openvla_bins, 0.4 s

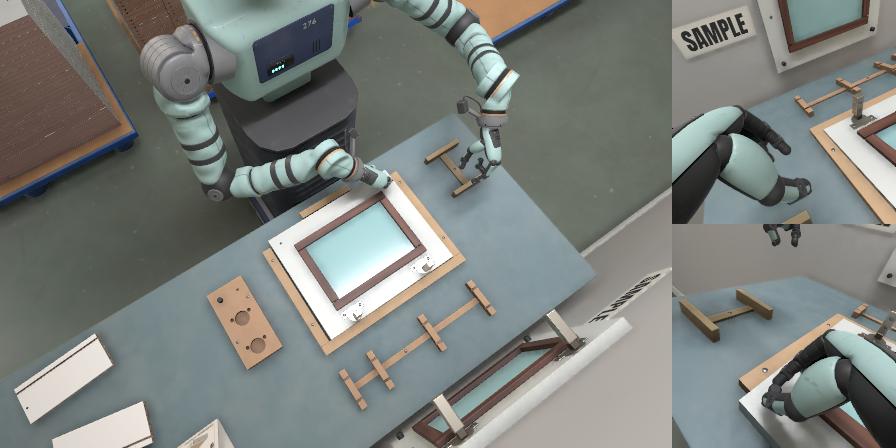R 124 -124 1091, 32 -12 94, 80 56 -20, 3, tips 13 28 104, 13 49 105, 6 37 56. L 313 -121 979, -42 55 72, -55 -79 28, 19, tips 12 -17 105, 13 -61 105, 6 -37 62. Base. Camera 1027, 0 -34 -94

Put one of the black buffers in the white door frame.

129 129 132 128 128 128 1 128 128 128 128 128 128 128 128 128 128 128 128 128 128 128 61 128 128 128 128 128 128 128 128 128 128 128 128
